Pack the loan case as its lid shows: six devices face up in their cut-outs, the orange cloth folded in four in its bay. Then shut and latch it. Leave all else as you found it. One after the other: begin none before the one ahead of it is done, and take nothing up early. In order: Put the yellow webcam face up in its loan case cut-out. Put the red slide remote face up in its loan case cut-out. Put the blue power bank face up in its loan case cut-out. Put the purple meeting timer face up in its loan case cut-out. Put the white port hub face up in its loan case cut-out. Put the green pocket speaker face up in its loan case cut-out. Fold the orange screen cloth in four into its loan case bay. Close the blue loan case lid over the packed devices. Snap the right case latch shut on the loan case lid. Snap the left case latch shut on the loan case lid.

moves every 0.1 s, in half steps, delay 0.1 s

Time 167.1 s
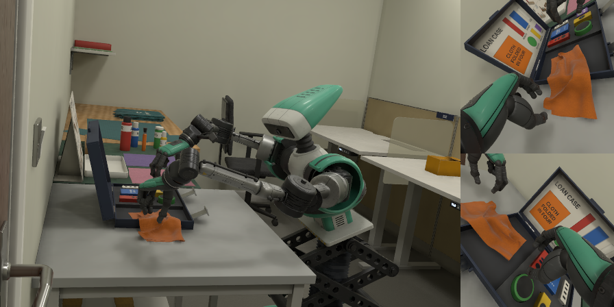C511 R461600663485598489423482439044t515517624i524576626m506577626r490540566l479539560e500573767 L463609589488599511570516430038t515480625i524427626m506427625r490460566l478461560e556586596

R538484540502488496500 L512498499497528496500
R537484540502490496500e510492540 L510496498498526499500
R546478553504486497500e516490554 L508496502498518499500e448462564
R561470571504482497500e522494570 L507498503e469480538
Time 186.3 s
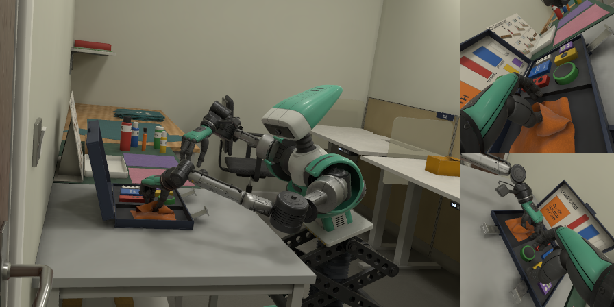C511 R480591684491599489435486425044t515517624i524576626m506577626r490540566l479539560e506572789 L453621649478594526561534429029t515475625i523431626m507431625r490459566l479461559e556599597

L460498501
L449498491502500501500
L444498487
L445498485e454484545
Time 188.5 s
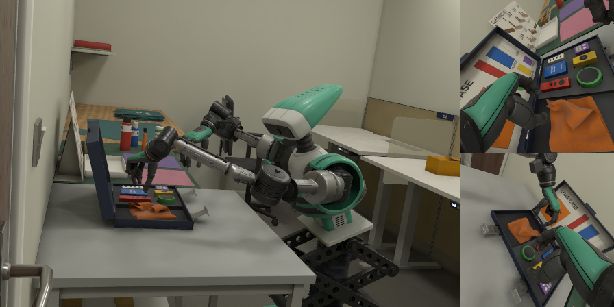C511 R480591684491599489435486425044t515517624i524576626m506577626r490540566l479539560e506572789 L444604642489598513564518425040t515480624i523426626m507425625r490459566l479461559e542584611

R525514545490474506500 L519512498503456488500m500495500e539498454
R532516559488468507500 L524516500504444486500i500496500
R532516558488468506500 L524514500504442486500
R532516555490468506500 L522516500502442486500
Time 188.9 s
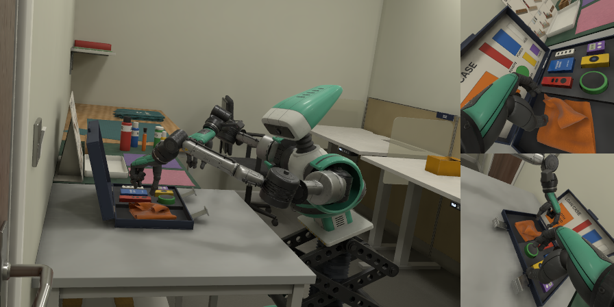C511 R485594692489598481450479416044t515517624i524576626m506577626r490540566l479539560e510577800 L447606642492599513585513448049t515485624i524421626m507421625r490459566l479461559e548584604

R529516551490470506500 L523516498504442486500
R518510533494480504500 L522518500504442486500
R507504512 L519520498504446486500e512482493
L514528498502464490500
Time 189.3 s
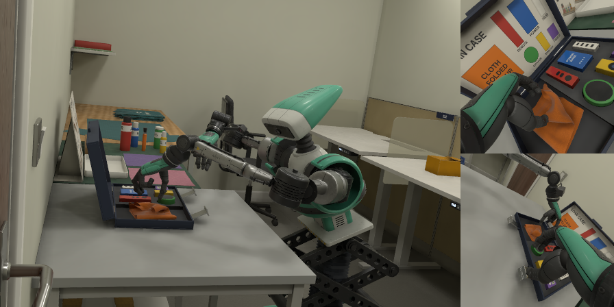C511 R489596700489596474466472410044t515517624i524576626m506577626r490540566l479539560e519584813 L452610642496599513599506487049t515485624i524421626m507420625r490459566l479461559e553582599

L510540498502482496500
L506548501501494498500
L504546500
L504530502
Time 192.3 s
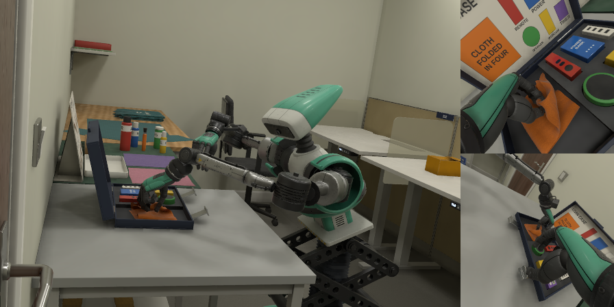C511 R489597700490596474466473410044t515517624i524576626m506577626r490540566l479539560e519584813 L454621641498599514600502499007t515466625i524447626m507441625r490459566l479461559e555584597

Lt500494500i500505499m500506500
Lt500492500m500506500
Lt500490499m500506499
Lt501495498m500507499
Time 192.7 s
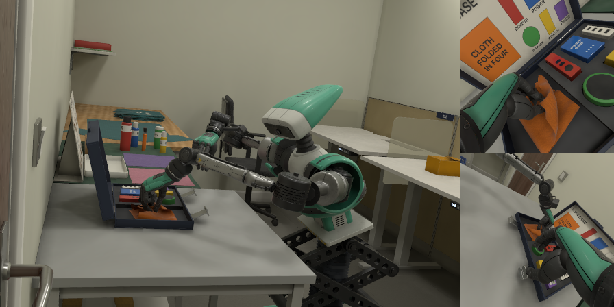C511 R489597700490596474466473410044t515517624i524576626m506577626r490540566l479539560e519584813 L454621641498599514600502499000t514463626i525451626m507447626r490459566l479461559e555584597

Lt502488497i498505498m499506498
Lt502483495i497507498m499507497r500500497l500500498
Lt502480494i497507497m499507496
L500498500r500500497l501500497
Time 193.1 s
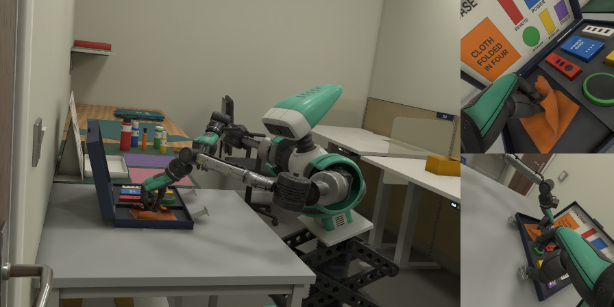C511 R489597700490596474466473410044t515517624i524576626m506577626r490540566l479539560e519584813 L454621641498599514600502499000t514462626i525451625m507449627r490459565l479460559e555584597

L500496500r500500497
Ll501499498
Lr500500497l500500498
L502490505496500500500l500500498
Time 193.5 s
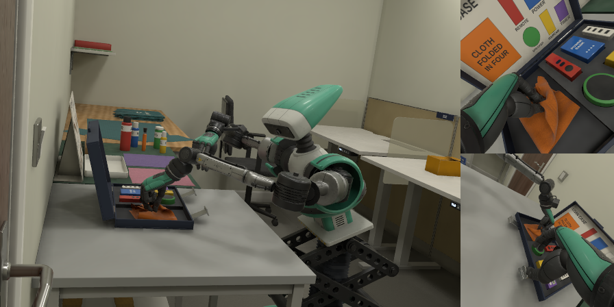C511 R489597700490596474466473410044t515517624i524576626m506577626r490540566l479539560e519584813 L454621641498599514600502499000t513462626i524453625m507449626r490459561l479460555e555584597

L502476514487500500500r500499497l500500498
L502468528479500501500l500499498
L503470539478500500500r500499498l500499498
L504478546476500500500r500499498e476466528
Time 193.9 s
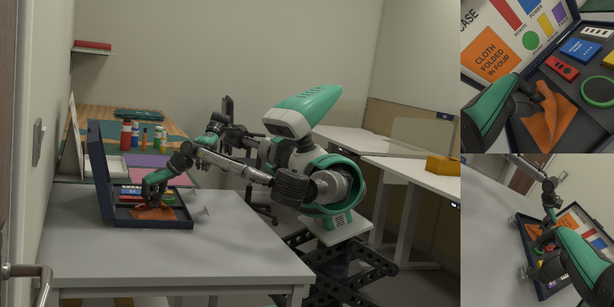C511 R489597700490596475466473410044t515517624i524576626m506577626r490540566l479539560e519584813 L454617643498600506600502499000t513462626i524453625m507450626r490459558l479460553e553581599

L504488548476500500500l500499499
L503498550478500500500r499499499
L503506550479500501500
L504508537484500501500
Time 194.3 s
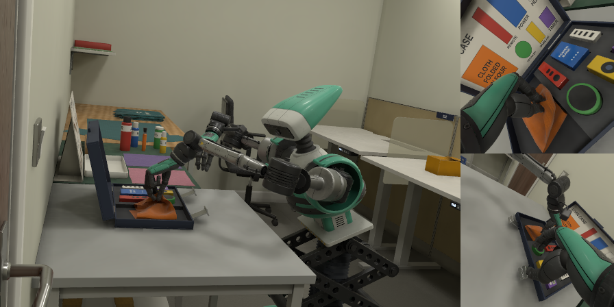C511 R489597700490596475466473410044t515517624i524576626m506577626r490540566l479539560e519584813 L455614653498599490600502499000t513462626i524453625m507450626r490458556l478458551e548575605

L502504519
hold
hold
hold
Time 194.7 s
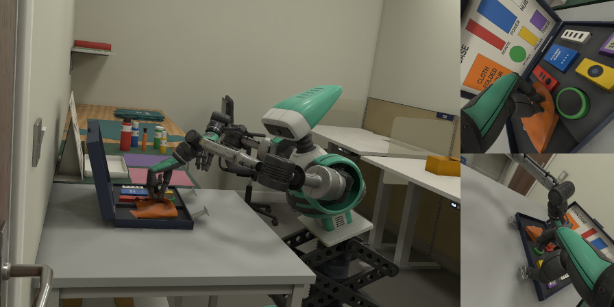C511 R489597700490596474466473410044t515517624i524576626m506577626r490540566l479539560e519584813 L455615657497598483600503499000t513462626i524453625m507450626r490457556l478458551e545574609

L502500501
hold
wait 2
R508508530488494503500 L501498503490492498500
R516518563477486507500 L499496506480482495500
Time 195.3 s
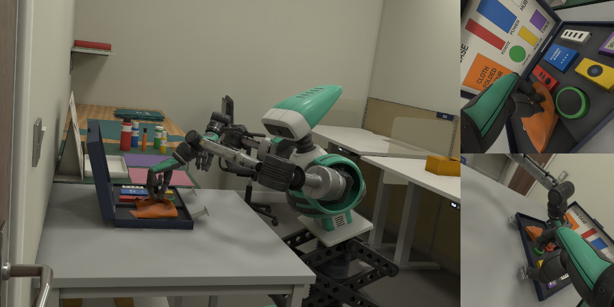C511 R489597700490596474466473410044t515517624i524576626m506577626r490540566l479539560e519584813 L455616657497598483600502499000t513462626i524453625m507450626r490457556l478458551e545574609

R520522583472482509500 L501492512475476497500
R519520576474484508500 L501490512475476497500
R510512545482490505500 L502494505475476497500
R503504517 L500496504475476497500e476482555
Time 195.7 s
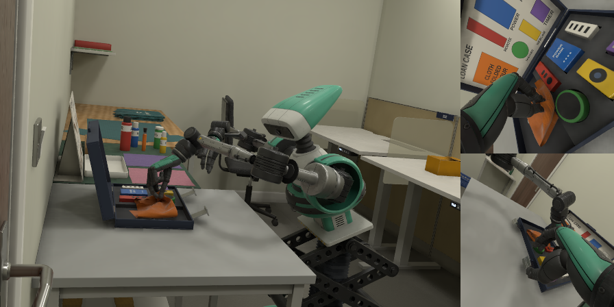C511 R493601714489590457477456413044t515517624i524576626m506577626r490540566l479539560e539589828 L455614659504595468599501513000t513462626i524453625m507450626r490457556l478458551e539571618

L499496506475476497500
R500500500 L501494507478478496500t503482495
L503494508486486498500t503489497i499498501m499501498r500500502l500501501
L504498506t502502499i500489502m499490499r500502506l501503503
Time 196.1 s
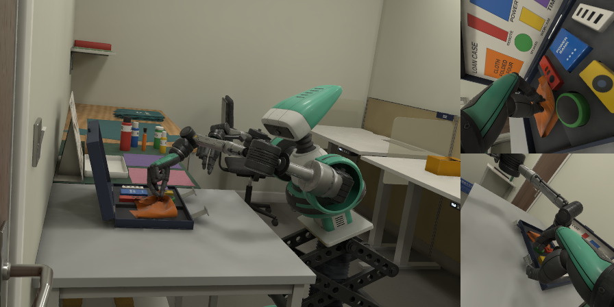C511 R493601716489588454479453414044t515517624i524576626m506577626r490540566l479539560e543589830 L456614659513588454595501530000t513462626i524453625m507450626r490457556l478458551e534568629

L504500506t502512499i500481501m499486499r500501505l501502507
L505500509500500500500t501516499i500482500m500484500r500501507
L512498521t500511499i500488499m500490500r500501505l500500504
L519498531502502501500i500496499
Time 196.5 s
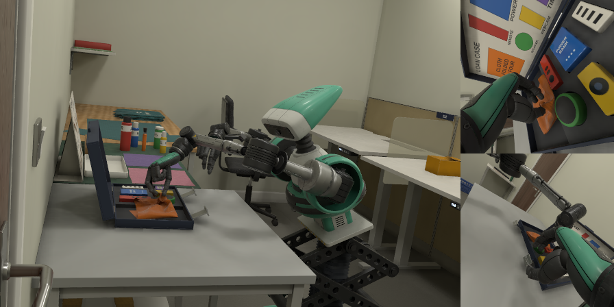C511 R493601716489588454479453414044t515517624i524576626m506577626r490540566l479539560e543589829 L456613660514587452595502532020t515471625i524436626m506436625r490459563l479461557e534568632

L517488524508510502500m500499500l500500501
L513478506517520501500e520490458
L509468486527532504500e537488427
L506464474533542505500
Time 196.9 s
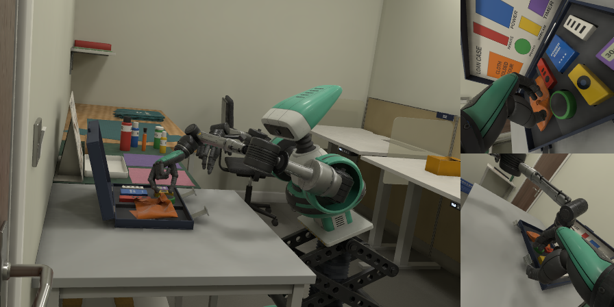C511 R493601716489588454479453414044t515517624i524576626m506577626r490540566l479539560e543589830 L459611665510589456597501525029t515475624i524432625m506431625r490460566l478461559e535567629

L502466463533546505500
L499474455532548502500
L497488445528550502500
L497498437526552501500
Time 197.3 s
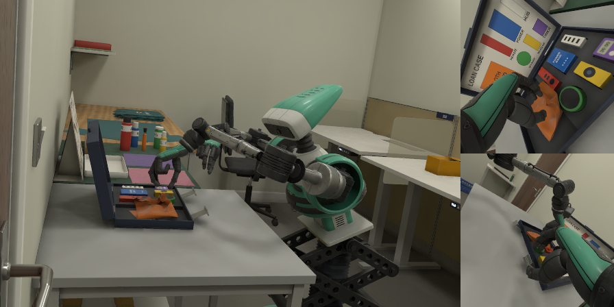C511 R493601716489588454479453414044t515517624i524576626m506577626r490540566l479539560e543588830 L459605659497597476600502494029t515475624i524432625m506431625r490460566l478461559e546569610

L498504430525552503500
L496506429525552503500
L495506431523554502500
L495506436521550501500e514534485
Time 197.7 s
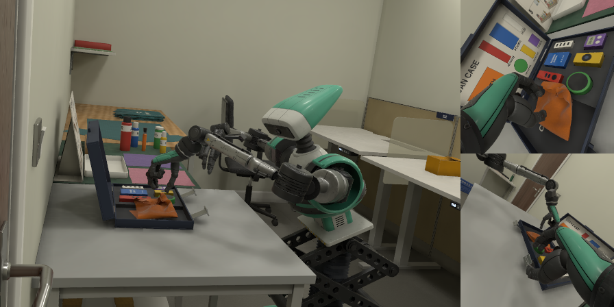C511 R493601716489588454479453414044t515517624i524576626m506577626r490540566l479539560e543588830 L459605646490599496591508459029t515475624i524432625m506431625r490460566l478461559e556579597

L496504458514532502500
hold
hold
hold
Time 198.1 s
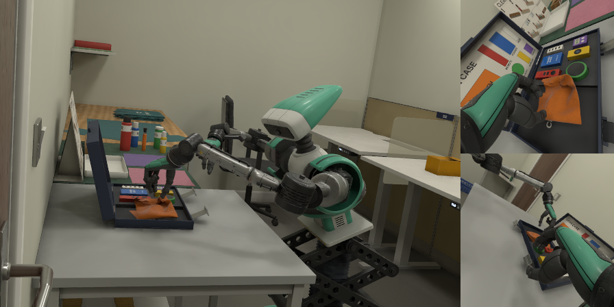C511 R493601715489588454479453414044t515517624i524576626m506577626r490540566l479539560e543589829 L458607638489599509579514440029t515475624i524432625m506431625r490460566l478461559e558584595

hold
hold
R472502460513498502500t500496500i500504500m500504500 L533492472503504504500t500506500i500494500m500494500
R444504422522494504500e375502427 L565486442504506506500t500508500i500492500m500492500
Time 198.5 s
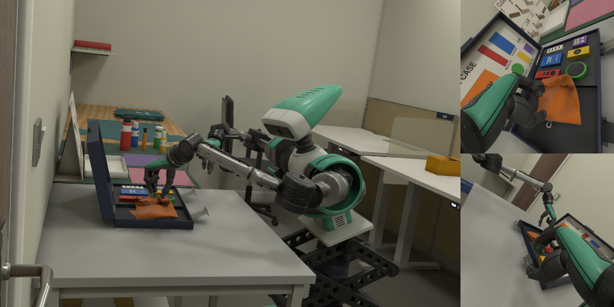C511 R493602715489588455479453414045t515517624i524576626m506577626r490540566l479539560e543588829 L458606638489599509578514440029t515475624i524432625m506431625r490460566l478461559e558584595

R430506400529492505500 L579486422506508507500m500494500
R429506402529494505500 L580488425508508506500
R428506404529494505500 L583482429508508506500e586506468
R428506404528494507500 L583482429506508507500e590502474
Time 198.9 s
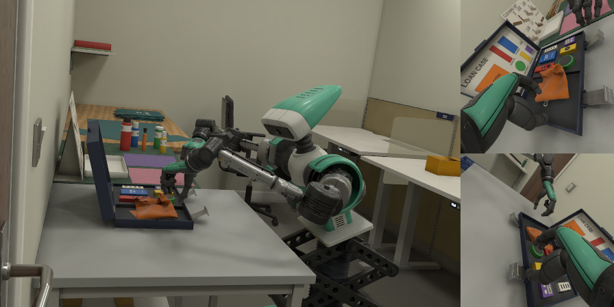C511 R478603696489595472485471406052t515513624i524580626m506580626r490540566l479539560e517588811 L474603623484598514574521437044t515483624i524424625m506424625r490460566l478461559e573587587

R429508402528494507500 L583484429506508507500
R429508402528494507500 L576488432506508505500
R429508402528494507500e461468353 L549490457
R430508405528494507500e478466346 L519494483
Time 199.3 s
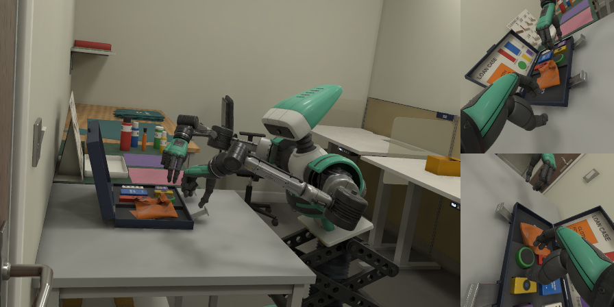C511 R463605677487599492490490401052t515513624i524580626m506581626r490540566l479539560e502583784 L490600609480596518570527434044t515483624i524424625m506424625r490460566l478461559e591588582

R435508414526494506500e496470350
R442508422522494506500e510474352
R457506437517496506500 L502500501
R477502465509498504500
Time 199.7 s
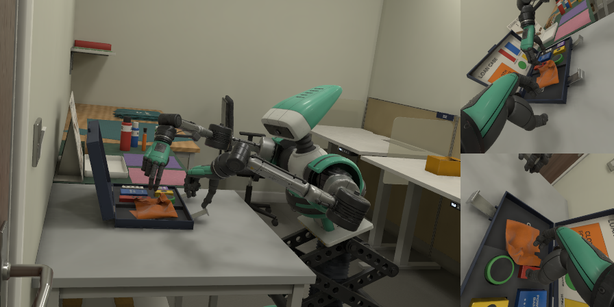C511 R451607661485598508495508400052t515513624i524580626m506581626r490540566l479539560e500577752 L490600609480596519570527434044t515483624i524424625m506424625r490460566l478461559e593588582

hold
hold
hold
hold
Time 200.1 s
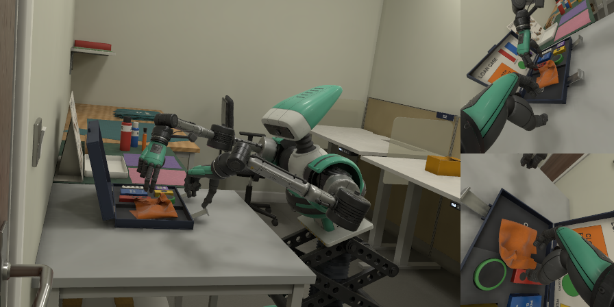C511 R449607658483598511495510401052t515513624i524580626m506581626r490540566l479539560e502576743 L491600609480596519570527434044t515483624i524424625m506424625r490460566l478461559e593588582

R488518497508502506500
R477536493517502510500
R473546492519502511500
R478542494515504511500
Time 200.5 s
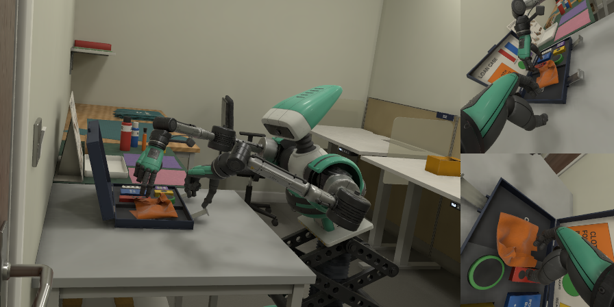C511 R445612658479596518493517402052t515513624i524580626m506581626r490540566l479539560e503576739 L491600609480596519570527434044t515483624i524424625m506424625r490460566l478461559e593588582

R487536498
R496528500503500504500t500504500i500497500m500497500
R500516500502500501500t500506500i500494500m500495500
R502506501t500506500m500495500
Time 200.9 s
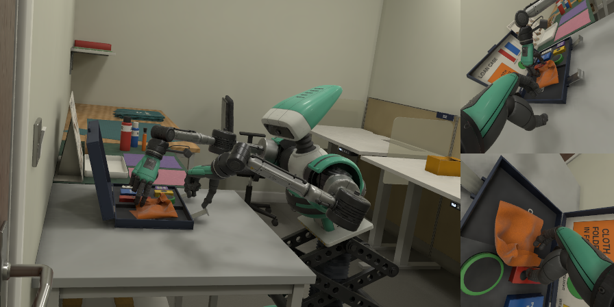C511 R443619658475594524491522403048t515515624i524578626m506579626r490540566l479539560e504579735 L491600609480596519570527434044t515483624i524424625m506424625r490460566l478461559e593588582

R501500503504502500500t500505500i500494500m500494500
R501498507t500504500i500493500m500494500
R501498507506500501500t500504500i500493500m500494500
R500498509506502501500t500504500i500493500m500494500
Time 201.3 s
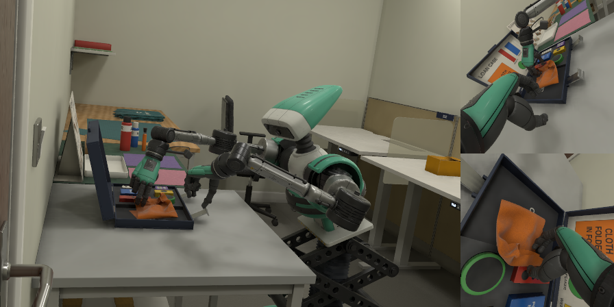C511 R443619659476593526490525404034t515521625i524570626m506571626r490540566l479539560e505579734 L491600609480596519570527434044t515483624i524424625m506424625r490460566l478461559e593588582

R502498505504502500500t500504500i500493500m500494500
R501498507t500505500i500493500m500494500
R503498508t500505500i500493500m500494500
R506496512498498499500t500505500i500493500m500494500
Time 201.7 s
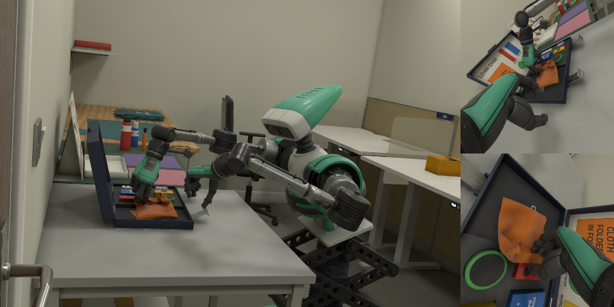C511 R443619660476593529489527404021t515527625i524561626m506564626r490540566l479539560e505579734 L491600609480596519570527434044t515483624i524424625m506424625r490460566l478461559e593588582

R506496510496498500500t500505500i500493500m500494500
R506496512t500505500i500493500m500494500
R505496509494498499500t500505500i500492499m500494500
R506494507491498500500t500505500i499492498m500494500
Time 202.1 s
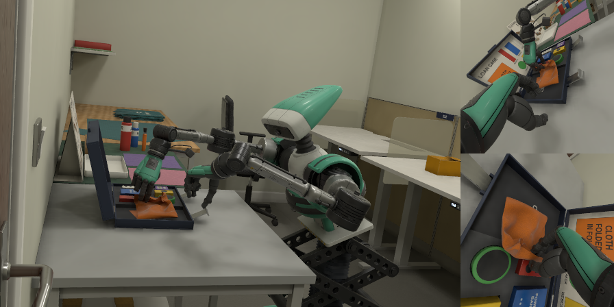C511 R444618662476593527490525404007t515533625i524553626m506556626r490540566l479539560e503579739 L491600609480596519570527434044t515483624i524424625m506424625r490460566l478461559e593588582

R506496507489498499500t500506499m500494499
R506494507487496500500t500506499m500494499e491500538
R506494510482496500500t500506499m500495499
R506492510482496500500t500505500
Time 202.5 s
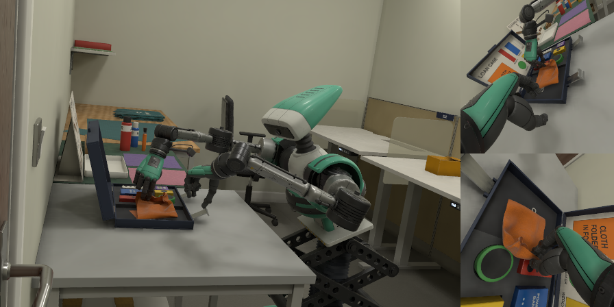C511 R445618663475595518493517402000t515536625i524549625m507550626r490540566l479539560e501579746 L491600609480596519570527434044t515483624i524424625m506424625r490460566l478461559e593588582

R506496507482496500500t500507498i499496498m499497498r500500499
R503498504487496500500t501513496i498494498m499494497r500500497l501501498
R501498503492498498500t501517494i497492497m499492496
Rr500500497l501500497
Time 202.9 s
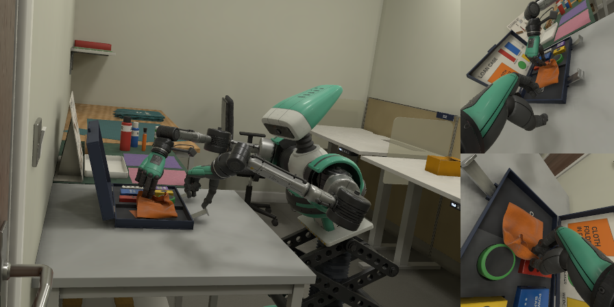C511 R446617664474596507495506400000t515537625i524548625m506549626r490540564l479539558e499582755 L490600609480596519570527434044t515483624i524424625m506424625r490460566l478461559e593588582

R500498500r500500497l500500498
R500498500r500500497l500500498
Rr500500497l500500498
Rr500500497l500501498
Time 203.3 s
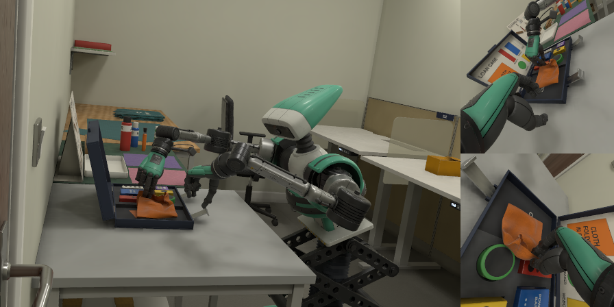C511 R446617664475597506495505400000t515536625i524548625m507549626r490540561l479540555e499582755 L491600609480596519570527434044t515483624i524424625m506424625r490460566l478461559e593588582

R504490495496498500500l500501498
R508476488488494501500r500501498l500501498
R513466482484492501500l500501498
R515464474482492500500r500501498l500501498
